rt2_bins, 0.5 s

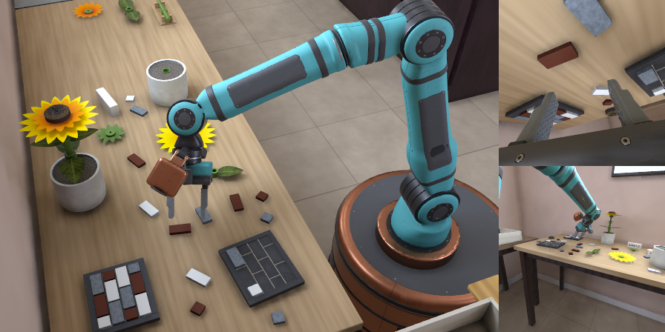R 773 -186 72, 35 44 -83, -77 63 0, 64. Camera 1146 567 1017, -43 -58 -69, -80 59 0

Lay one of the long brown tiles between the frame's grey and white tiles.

0 130 108 121 128 128 151 107
